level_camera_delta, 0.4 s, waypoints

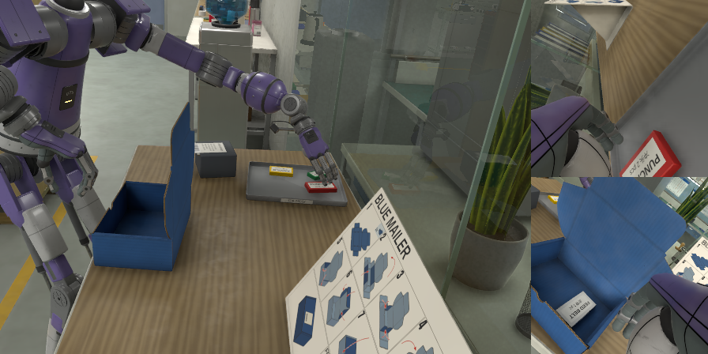R -349 442 841, 1 100 0, 97 -1 22, 35, tips 15 22 124, 21 72 126, 4 71 125, -13 72 122. L 212 588 1292, 44 90 2, -20 8 98, 66, tips 15 -7 124, 21 -88 126, 4 -88 125, -13 -88 121. Base. Camera 636, 3 42 91, 100 -8 0

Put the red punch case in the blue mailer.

R500500500500500500501t500500500i500500500m500499500r500500500 L501528498500500500501t500500500i500500500m500500500r500500500 B500500500
